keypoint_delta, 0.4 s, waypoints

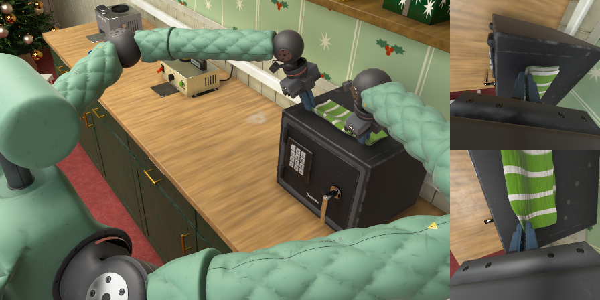R 366 653 922, 18 92 36, 77 -36 53, 5. L 249 654 1092, 40 92 4, 77 -36 53, 4. Camera 983, -1 60 80, 100 1 0

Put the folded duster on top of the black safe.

R498504500469514478531485520 L498506499530487522468515480
